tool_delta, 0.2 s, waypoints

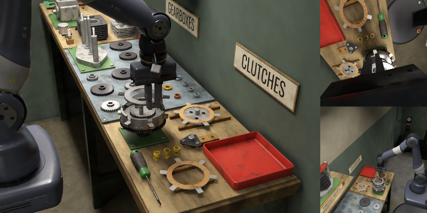R -17 563 971, 0 100 -1, -93 -1 -37, 13. Base. Camera 715, 0 51 86, 100 0 0

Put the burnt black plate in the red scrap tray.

R517485490500500500487 B500500500
